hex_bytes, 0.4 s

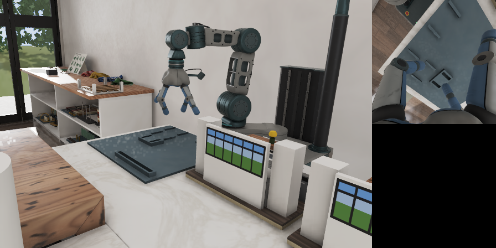R -35 269 1128, 0 100 0, -76 -1 -65, 62, tips 0 -41 158, 124 0 138, 0 41 157, -124 0 138. Base. Camera 404, 1 28 96, 100 -3 0

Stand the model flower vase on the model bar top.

done
